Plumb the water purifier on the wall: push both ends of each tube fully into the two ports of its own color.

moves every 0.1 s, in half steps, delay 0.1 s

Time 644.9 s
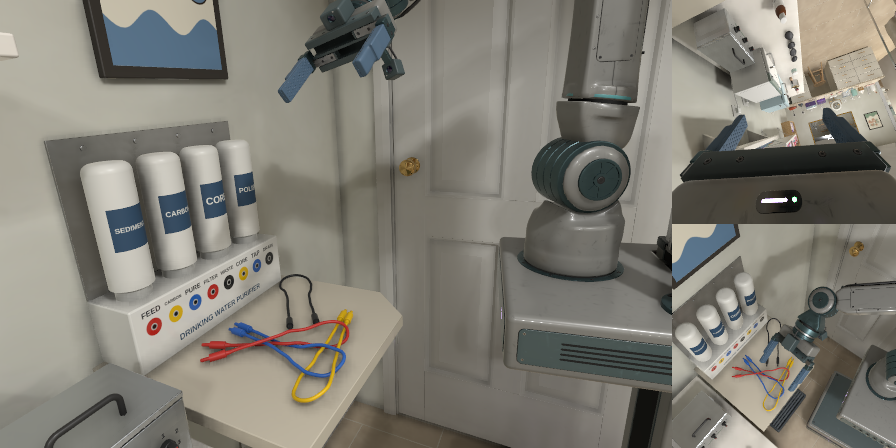C517 R495496381461556427579480442110e603440423

hold
hold
hold
hold
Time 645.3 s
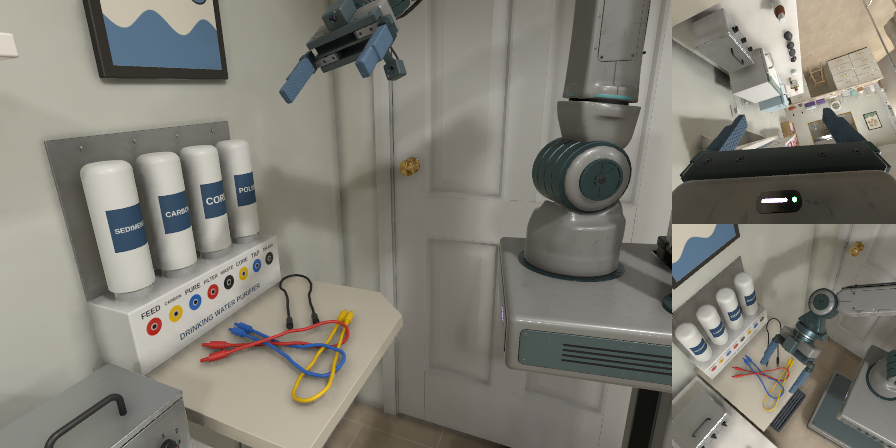C517 R495496380461556427580480443110e603440423

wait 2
R500500500502498502500
R498502502503496505500
R497502505507492507500
R496502507508490510500
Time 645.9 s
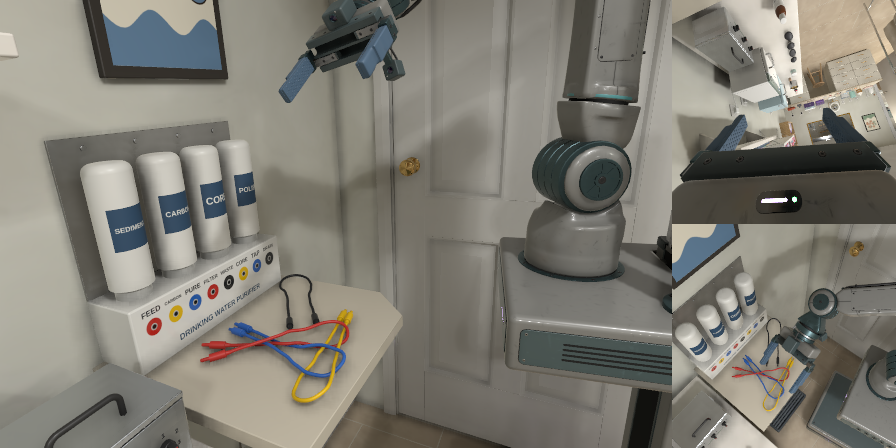C517 R495496380461556427581483444110e603440423

R495504507511486515500
R492506509515482519500
R492506511516480522500
R491506513518478522500
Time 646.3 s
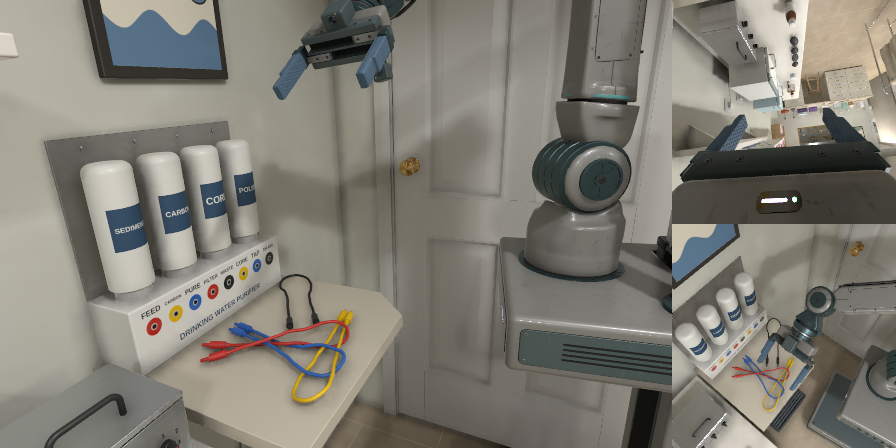C517 R494497382463558427588496452110e601440423

R491506515520474524500
R489508516521470529500
R488510520522466531500
R490510520524464533500
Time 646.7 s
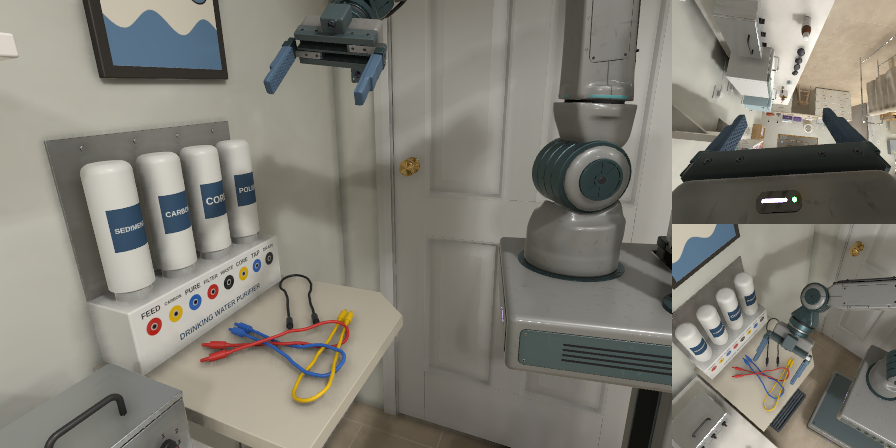C517 R492498385465561429594520471110e597440423

R487512522526462534500
R487510524525460536500
R487512526527456538500
R488514530527454538500
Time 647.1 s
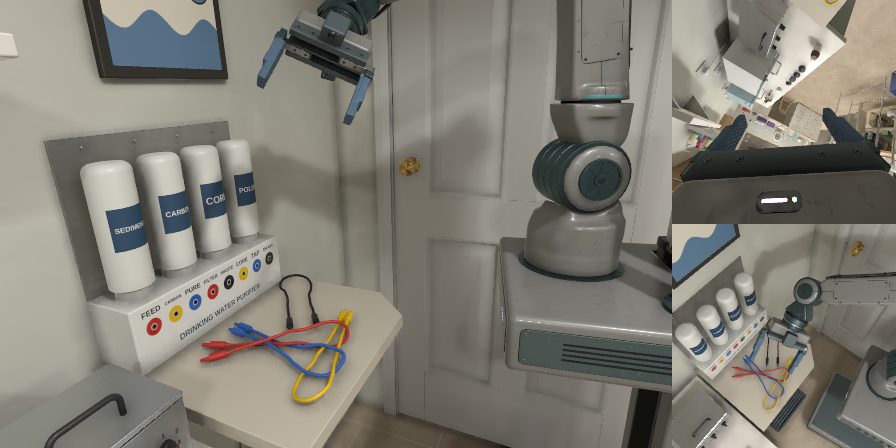C517 R489501390469565431589546504110e592440424

R487514532527452538500
R487514532527448538500
R489516535527446540500
R489516536525446540500
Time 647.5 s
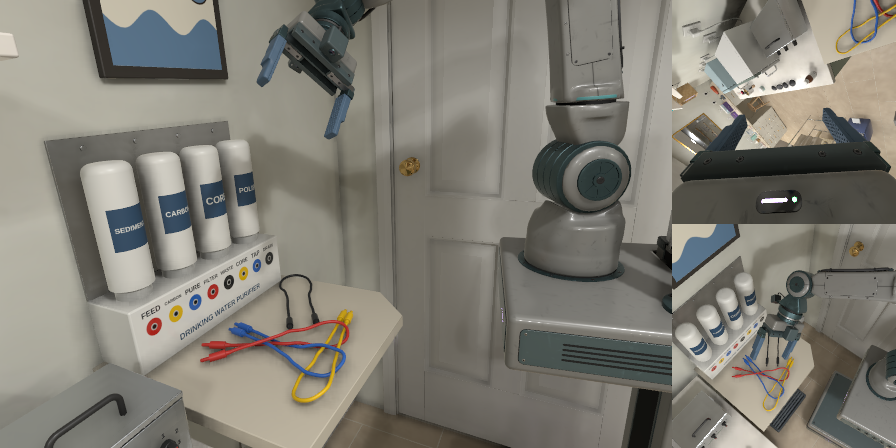C517 R486504397474570434562564544110e586440424

R488516538525446538500e471506513
R490516539525444538500e472506517
R492516541523442537500
R494516540521440537500
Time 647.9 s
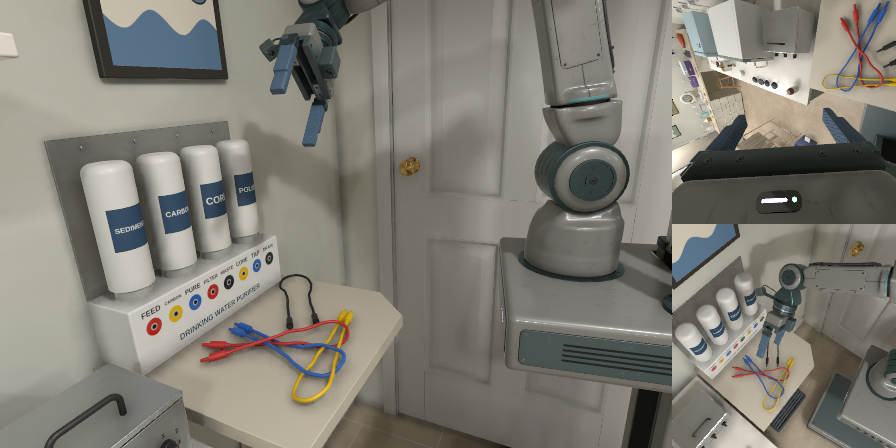C517 R483507405480575437517566573110e579442426

R494516542520442535500
R494516542518442534500
R496516542516444532500
R496516540515444529500
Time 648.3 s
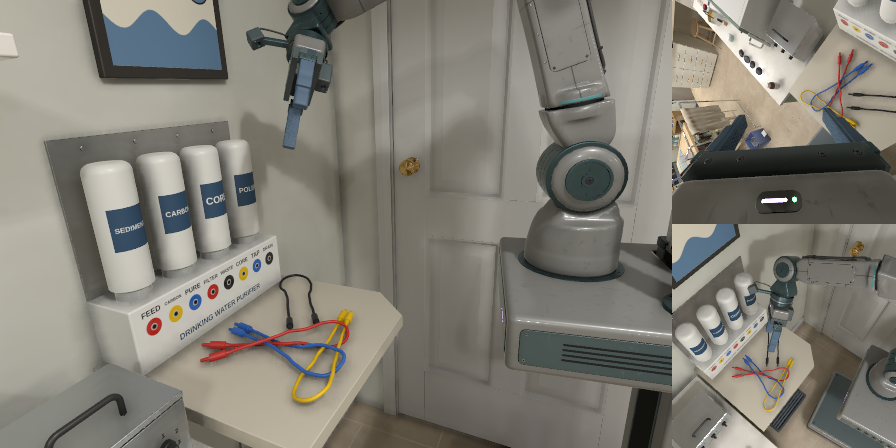C517 R482511414486579440466553578110e573443429

R496514540515446529500
R496514540513448527500
R500514539511448525500
R501514537509450524500
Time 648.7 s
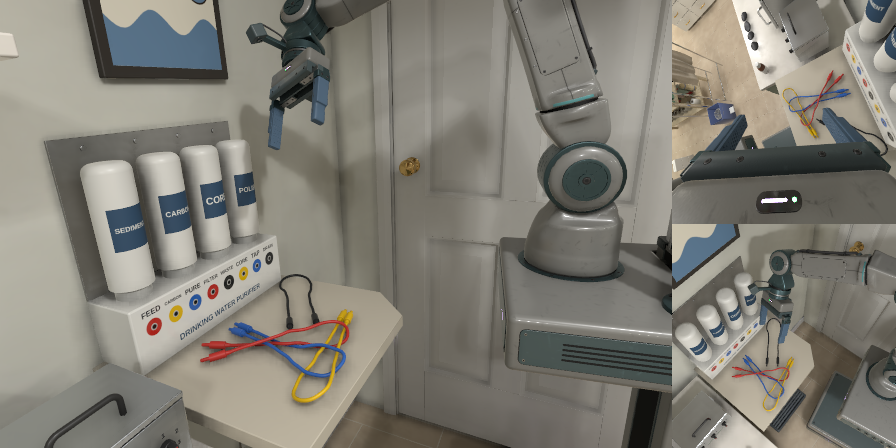C517 R481514424493583444424531556110e567446433

R499512535508454522500
R500510533506458520500
R500510531505462517500
R503510527505464515500
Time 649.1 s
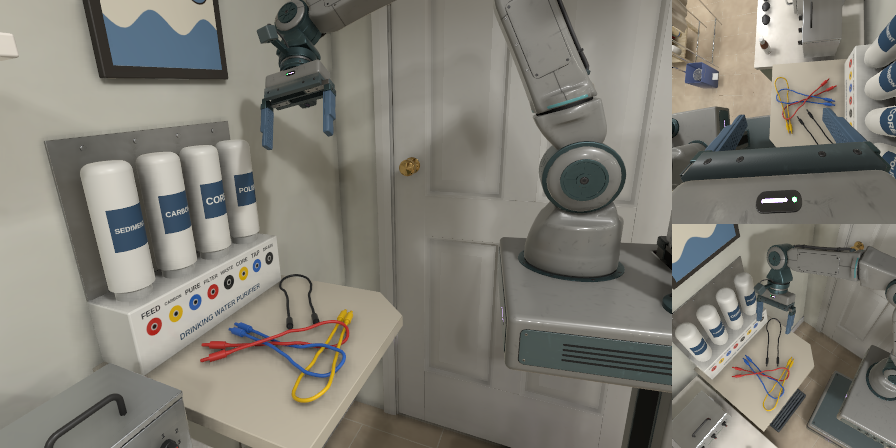C517 R481516430498585447406517531110e564447436

R503508525504468513500
R502506523504472513500
R502506521502476511500
R501506515502480509500
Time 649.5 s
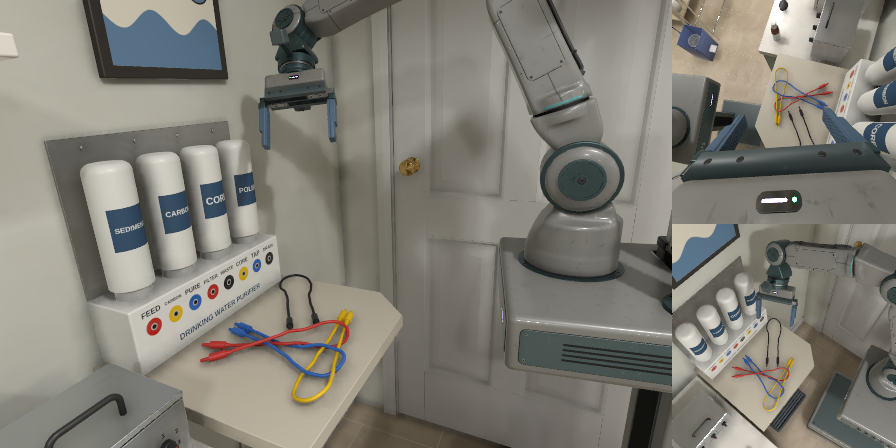C517 R481518436501586449400506507110e562448438

R500504512501486506500
R500502508501490504500e495502497
R501500506502494502500
hold
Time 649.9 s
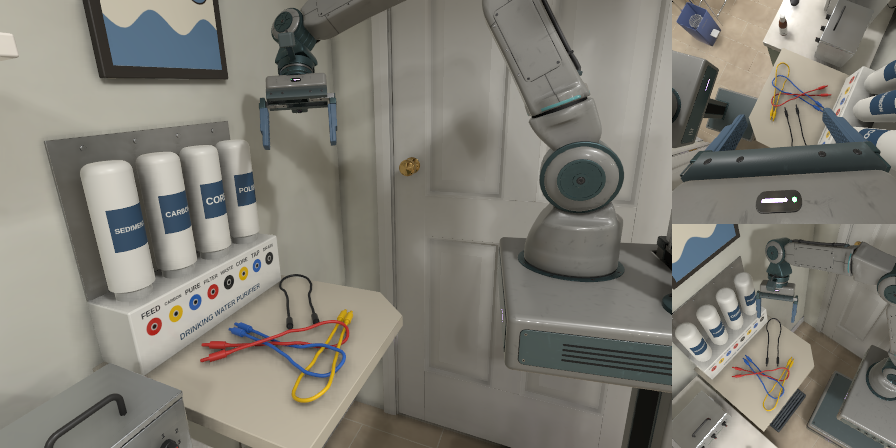C517 R481519439503586450400500495110e560449439

R502500500
hold
hold
hold
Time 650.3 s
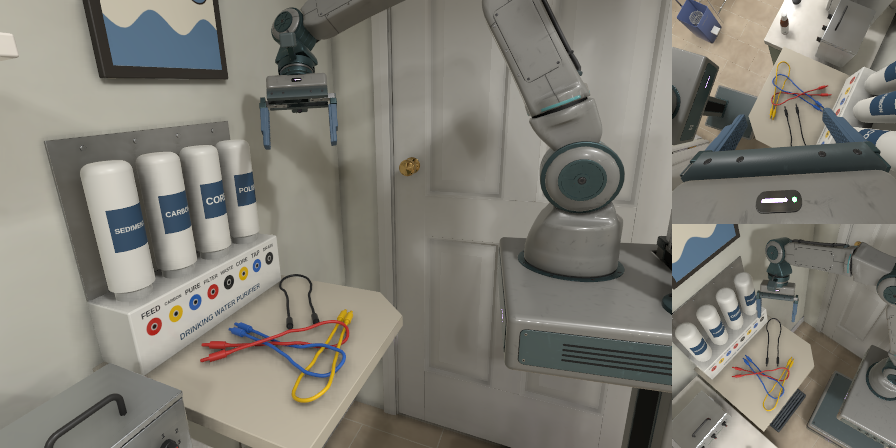C517 R482519439503587450400500494110e560449439

R500504500
R500510500e498510500
R500518500e498520500
R500524500e500528500
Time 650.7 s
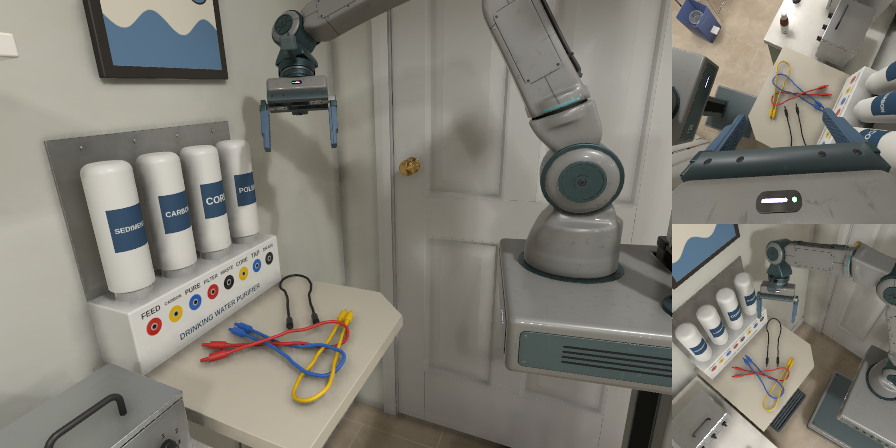C517 R481521439503587450400500494110e560450439

R500532500e500534502
R500540500e500540502
R500546500e498542500
R500552500e496542501
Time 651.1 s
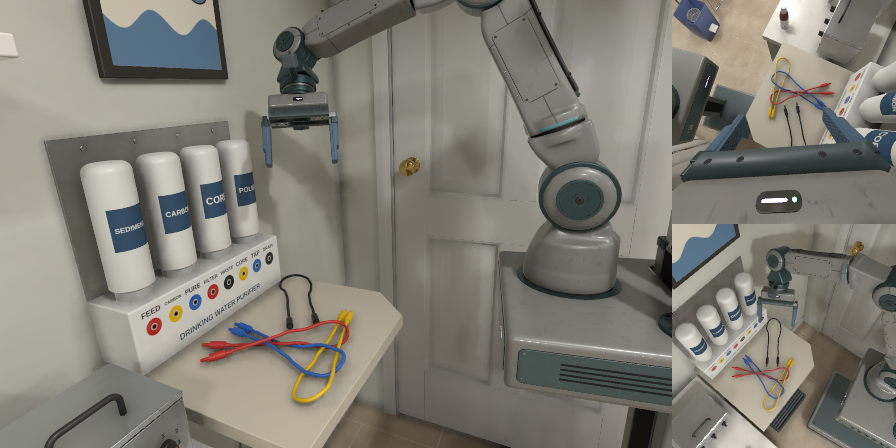C517 R481529439503587450400500494110e560457439

R500548500e498542502
R500544502e500542500
R500540500e500542500
R500540500e500542500
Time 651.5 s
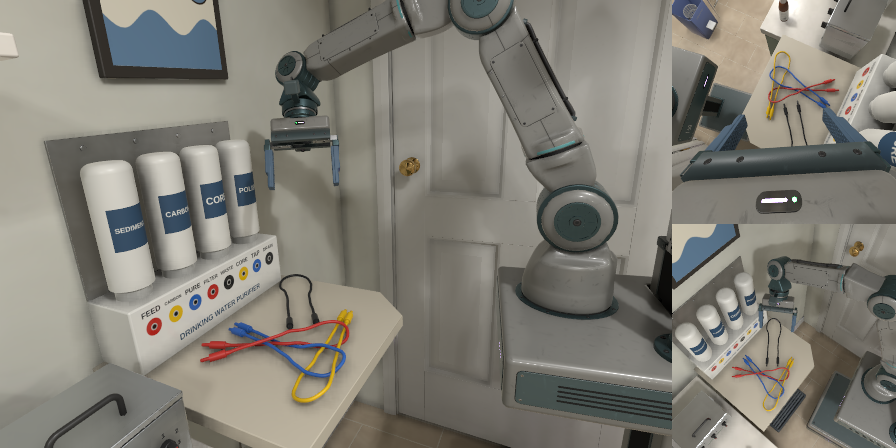C517 R481540439503587450400500494110e560468439

R500542500e500542500
R500540500e500542500
R500540500e500542500
R500542500e500542500
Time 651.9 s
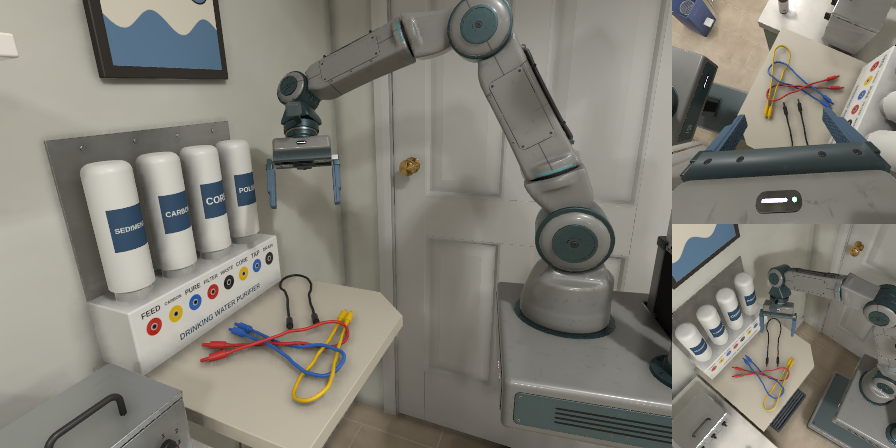C517 R481548439503587450400500494110e560475439

R500542500e500542500
R500542500e500542500
R500540500e500542500
R500542500e500542500
